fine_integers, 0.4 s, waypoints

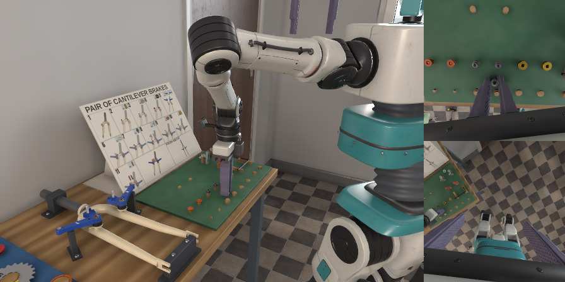R 366 73 469, 0 0 -100, 0 -100 0, 128. L 218 422 23, 0 0 -100, 77 -64 0, 16. Base. Camera -550 754 513, 87 -32 -37, -34 -94 1
36561,7272,46934,-31410,-1,1,12800,21753,42244,2331,-28422,-13344,-15,1588,0,0,0

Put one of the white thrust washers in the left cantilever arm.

36545,7267,46955,-31408,-1,-3,12800,18855,54414,8539,-28779,-12588,-48,20,-1,4,0
